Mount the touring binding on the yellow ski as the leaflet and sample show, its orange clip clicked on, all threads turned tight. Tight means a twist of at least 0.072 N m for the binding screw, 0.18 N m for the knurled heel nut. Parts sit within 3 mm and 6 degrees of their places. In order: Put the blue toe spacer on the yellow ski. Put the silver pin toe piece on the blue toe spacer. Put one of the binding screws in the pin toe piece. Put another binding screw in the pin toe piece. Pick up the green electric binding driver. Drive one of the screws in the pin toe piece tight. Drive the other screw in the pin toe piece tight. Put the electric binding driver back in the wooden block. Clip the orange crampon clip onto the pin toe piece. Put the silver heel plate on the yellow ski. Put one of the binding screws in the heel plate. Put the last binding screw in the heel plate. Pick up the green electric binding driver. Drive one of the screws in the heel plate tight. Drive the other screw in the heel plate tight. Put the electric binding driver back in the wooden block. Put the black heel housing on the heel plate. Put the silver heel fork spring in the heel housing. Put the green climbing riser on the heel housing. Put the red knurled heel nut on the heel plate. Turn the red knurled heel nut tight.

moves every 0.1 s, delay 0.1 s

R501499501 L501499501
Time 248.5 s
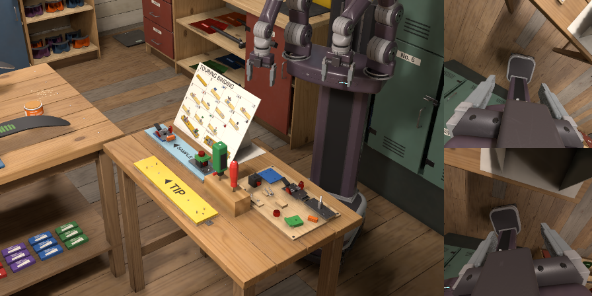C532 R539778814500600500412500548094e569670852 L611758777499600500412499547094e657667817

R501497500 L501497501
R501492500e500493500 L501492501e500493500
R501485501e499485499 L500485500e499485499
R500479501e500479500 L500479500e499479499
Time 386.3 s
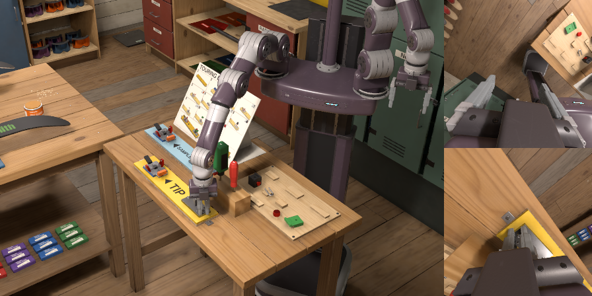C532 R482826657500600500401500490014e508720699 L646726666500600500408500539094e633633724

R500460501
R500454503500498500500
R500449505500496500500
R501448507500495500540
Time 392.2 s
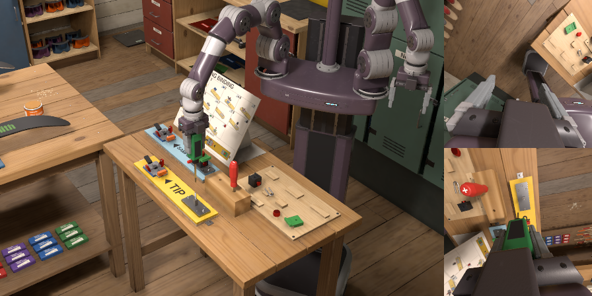C532 R473777680501600501419501441046e509673720 L646726666500600500408500539094e633632724

R488520495
R496509499
R500501500
hold
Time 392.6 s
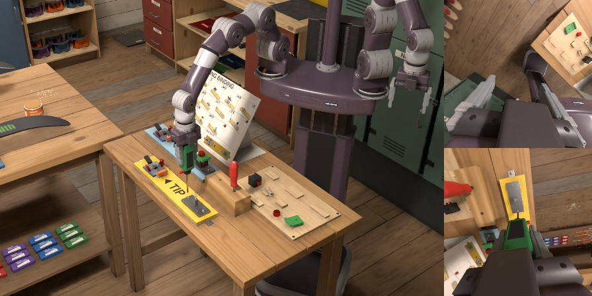C532 R468785678500600500419500441046e504681716 L646726667500600500408500539094e633632724

hold
hold
R501499501
hold
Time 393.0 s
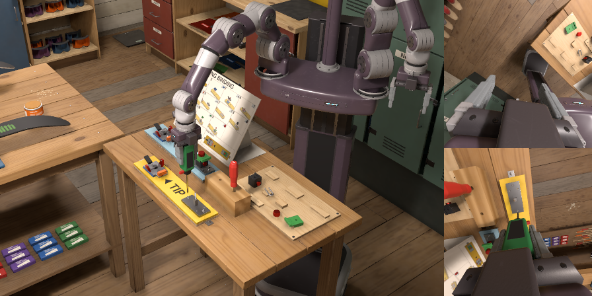C532 R468785677500600500419500441046e504682716 L646726666500600500408500539094e633632724

hold
hold
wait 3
R501500500
R501504500
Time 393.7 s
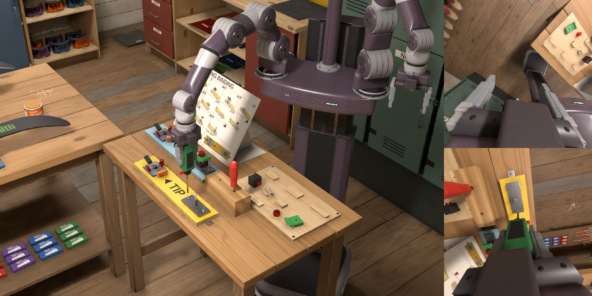C532 R468785677500600500419500441046e504682716 L646726666500600500408500539094e633632724

R501507500
R501507501
R501505501
R501504501
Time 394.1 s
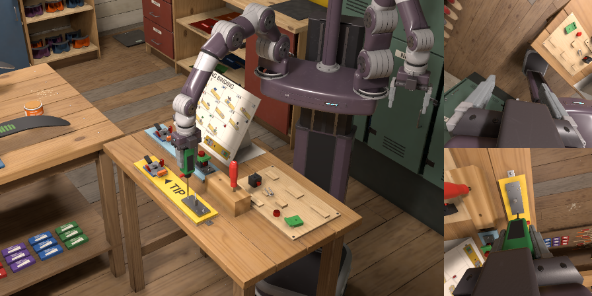C532 R468788677500600500419500441046e503684715 L646726666500600500408500539094e633632724

R501504501
R501505501
hold
hold
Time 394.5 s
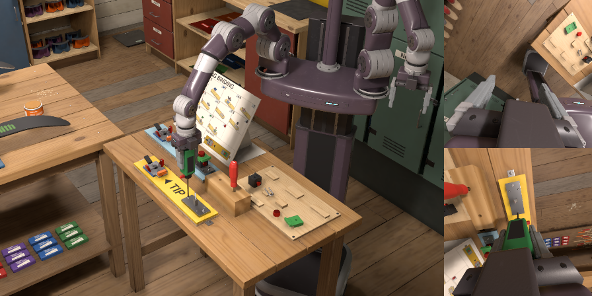C532 R468789677500600500419500441046e503685714 L647726667500600500408500539094e633632724

hold
hold
R500504501
hold
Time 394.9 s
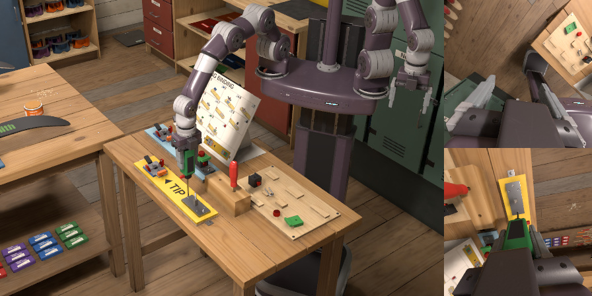C532 R468789677500600500419500441046e503685714 L647726667500600500408500539094e633632723

R500504501
hold
hold
R500504501
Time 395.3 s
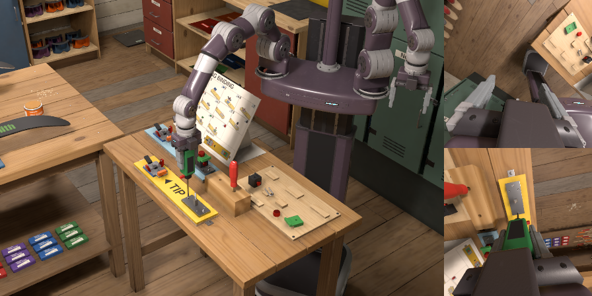C532 R468789677500600500419500441046e503685714 L647726667500600500408500539094e633632724

hold
hold
hold
R500504501
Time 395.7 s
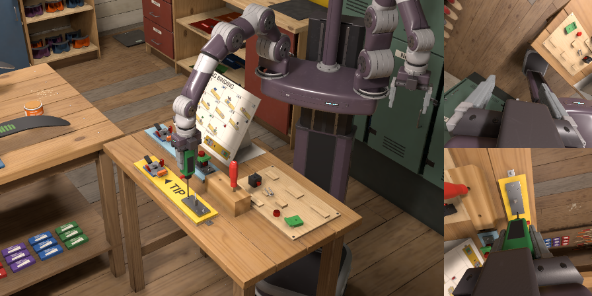C532 R468789677500600500419500441046e503685714 L647726667500600500408500539094e633632724

hold
hold
R501505501
hold
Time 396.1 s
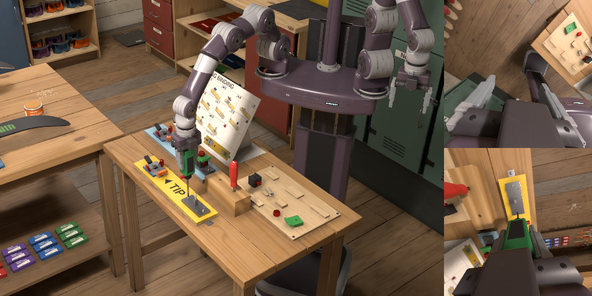C532 R468790677500600500419500441046e503685714 L647726667500600500408500539094e633632724

R500504501
R500504501
hold
hold
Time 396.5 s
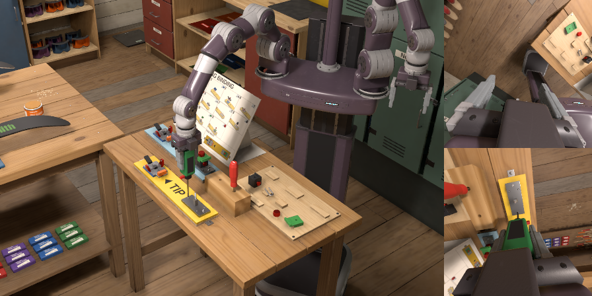C532 R468790677500600500419500441046e503685714 L647726667500600500408500539094e633632724

R500505501
hold
R500504501
hold
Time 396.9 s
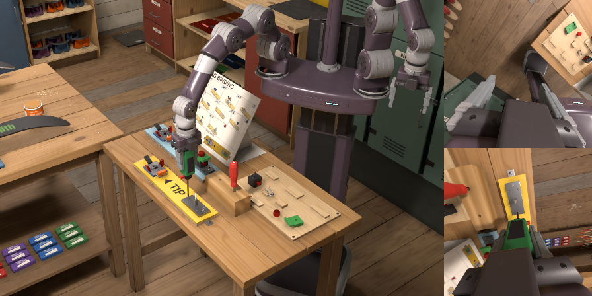C532 R468790677500600500419500441046e503686714 L647726667500600500408500539094e633632724

hold
R501505501
hold
hold
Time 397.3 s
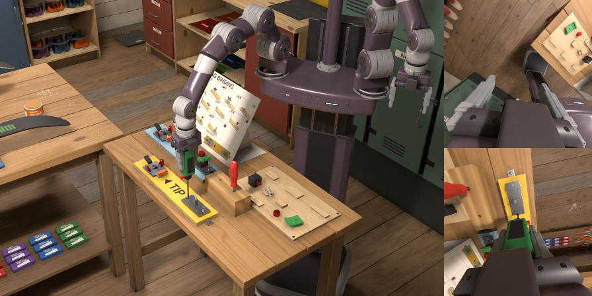C532 R468790677500600500419500441046e503686714 L647726667500600500408500539094e633632724

R500504501
hold
R500504501
hold
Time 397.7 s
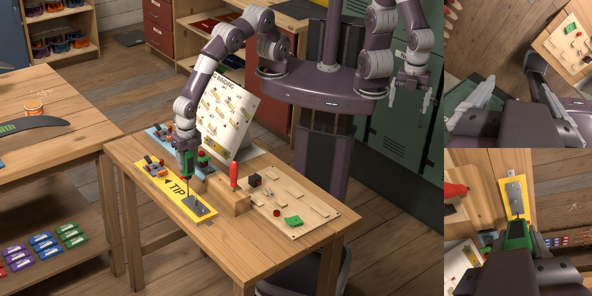C532 R468790677500600500419500441046e503686714 L647726667500600500408500539094e633632724

R501505501
hold
hold
hold
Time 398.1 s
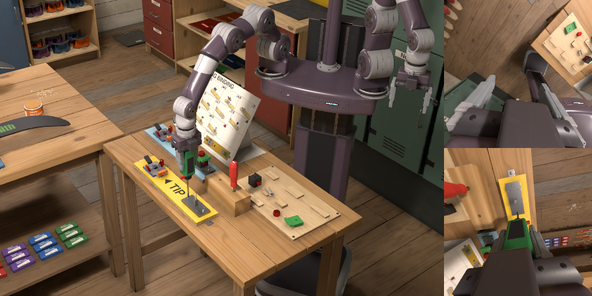C532 R468790677500600500420500440046e503686714 L647726667500600500408500539094e633632724

hold
hold
hold
hold
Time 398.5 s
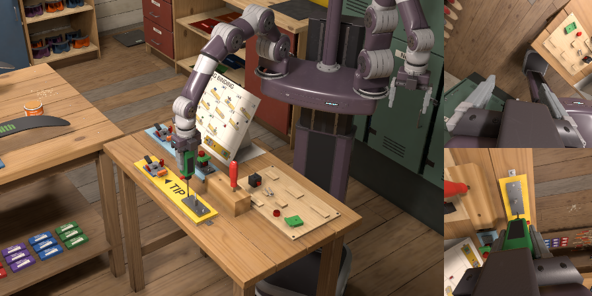C532 R468790677500600501420501439046e503686714 L647726667500600500408500539094e633632724

hold
hold
R500493501
R500483499
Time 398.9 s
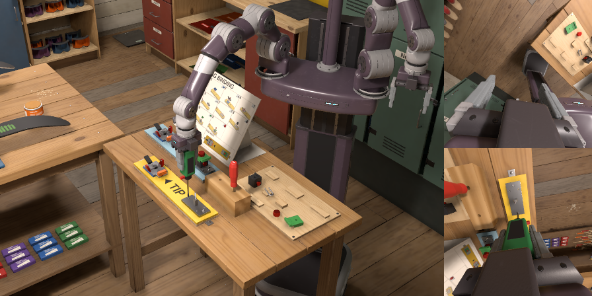C532 R468790677500600500420500440046e503686714 L647726667500600500408500539094e633632724

R501480489
R503479477
R513478463
R528491463
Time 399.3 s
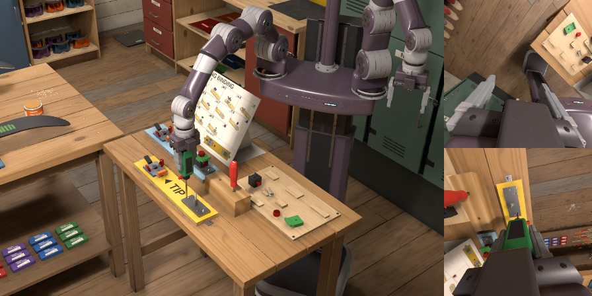C532 R468785670500600501419500441046e504684712 L646726667500600499408500539094e633633724

R532497467
R532498477
R522500489
R511500498
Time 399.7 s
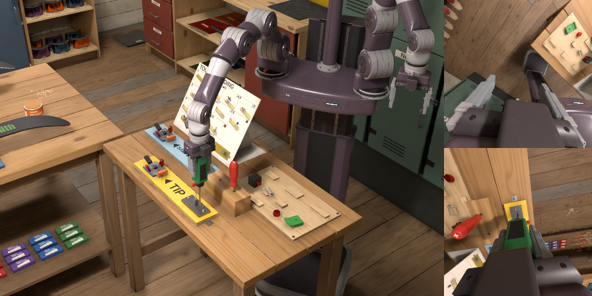C532 R481784658499600500419500441046e510685706 L646726666500600500408500539094e633632724

R504500502
hold
hold
R500498500
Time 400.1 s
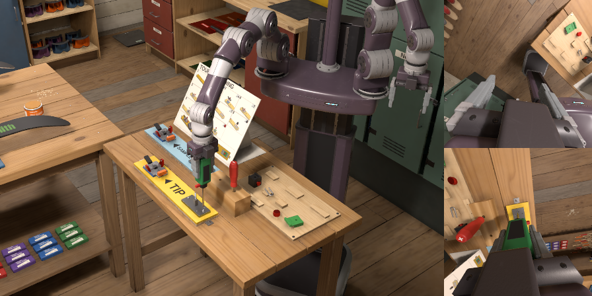C532 R482785658500600500419500441046e512685705 L646726667500600500408500539094e633632724

hold
hold
hold
hold
hold
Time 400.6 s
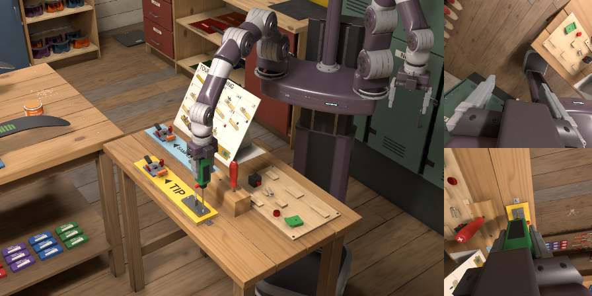C532 R482785658500600500419500441046e512686705 L646726666500600500408500539094e633632724

hold
R501500501
R500504501
R500507501
R500506501
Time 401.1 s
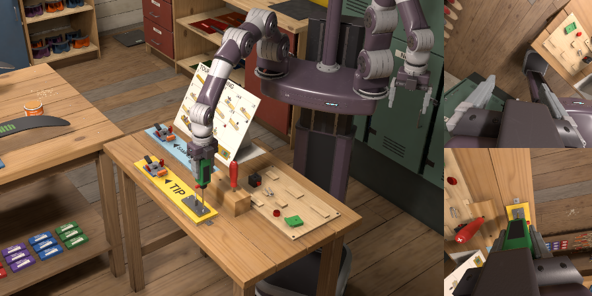C532 R482786658500600500419500441046e511686705 L646726666500600500408500539094e633632724

R500505501
R500504501
R501504501
R501505502
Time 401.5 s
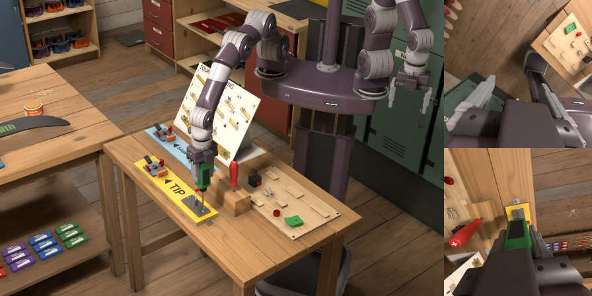C532 R482789658500600500419500441046e511688704 L646726666500600500408500539094e633632724

R501506502
hold
R500505501
hold
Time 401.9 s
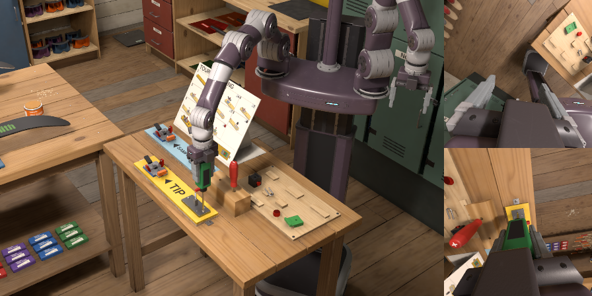C532 R482789658500600500419500441046e511689704 L647726667500600500408500539094e633632723

hold
hold
hold
hold
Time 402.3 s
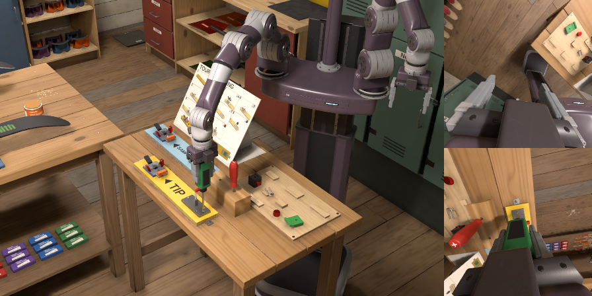C532 R482789658500600500419500441046e511689704 L647726667500600500408500539094e633632723

hold
hold
hold
hold
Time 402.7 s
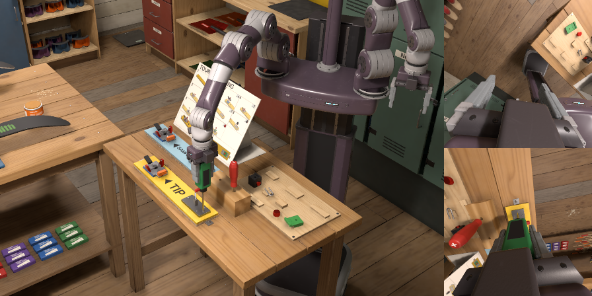C532 R482789658500600500419500441046e511689704 L647726667500600500408500539094e633632724

hold
R500505502
hold
hold
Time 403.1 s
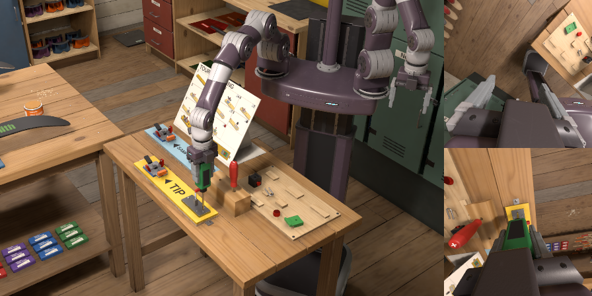C532 R482789658500600500419500441046e511689704 L647726667500600500408500539094e633632724

hold
hold
hold
hold
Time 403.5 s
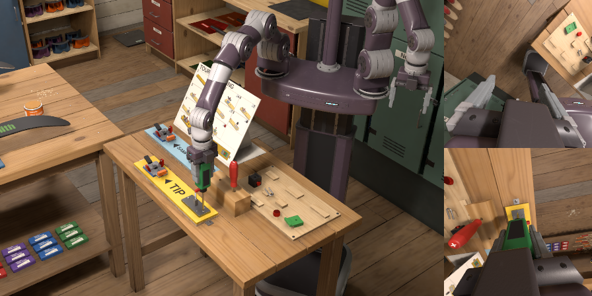C532 R482789658500600500419500441046e511689704 L647726667500600500408500539094e633632724

hold
hold
R501505502
hold
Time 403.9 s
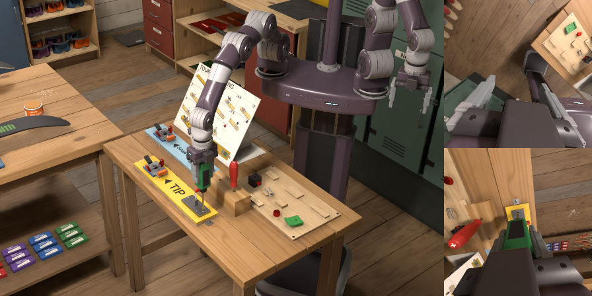C532 R482790658500600500419500441046e511689704 L647726667500600500408500539094e633632724

hold
hold
hold
hold
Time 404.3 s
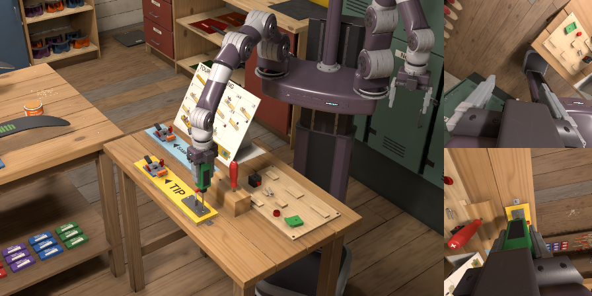C532 R482790658500600500419500441046e511689704 L647726667500600500408500539094e633632724

hold
R500505502
hold
hold
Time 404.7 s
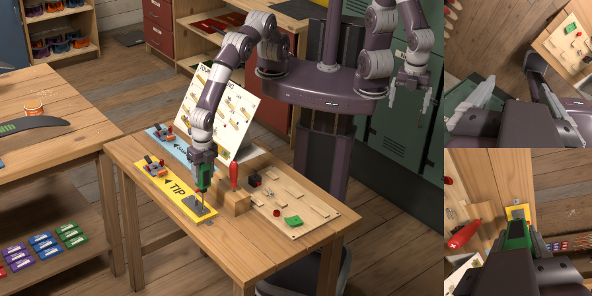C532 R482790658500600500419500441046e511689704 L647726667500600500408500539094e633632724

hold
hold
hold
R501502501
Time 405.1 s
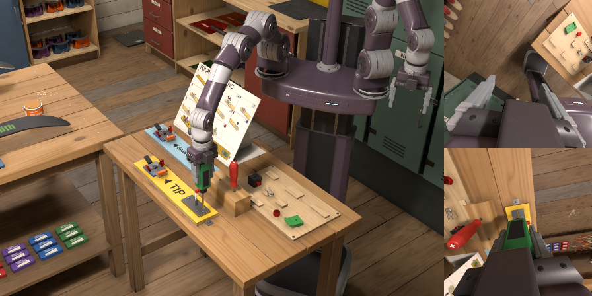C532 R482790658500600500419500441046e511689704 L647726667500600500408500539094e633632724

hold
R500503502
R500504502
hold
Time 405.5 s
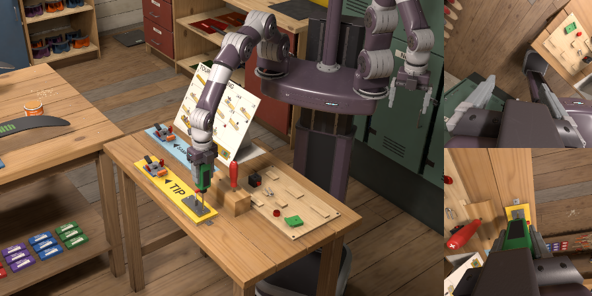C532 R482790658500600500420500440046e511689704 L647726666500600500408500539094e633632724

hold
hold
hold
hold
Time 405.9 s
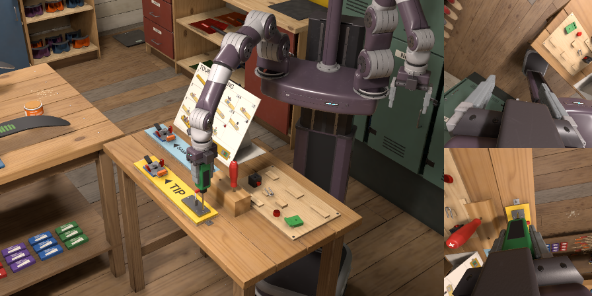C532 R482790658500600500420500439046e511690704 L647726667500600500408500539094e633632724

R501505502
hold
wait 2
R500493502
R501482503
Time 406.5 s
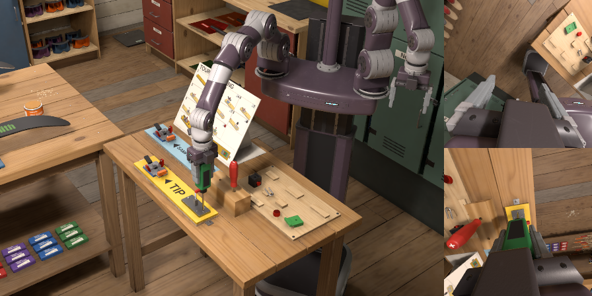C532 R482790658500600500420500440046e511690704 L647726667500600500408500539094e633632724

R505475511
R510468522
R518462537
R523474546
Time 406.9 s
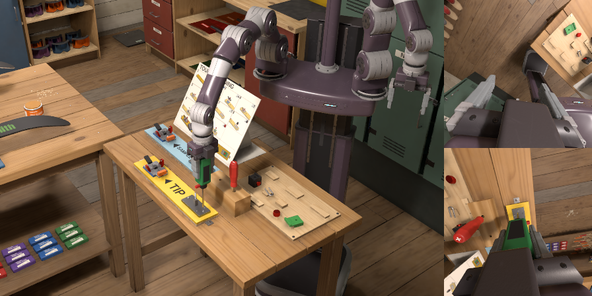C532 R483784661500600499419499441046e513681708 L645726666500600500408500539094e633632724

R522480547
R520487546
R518493543
R516497537
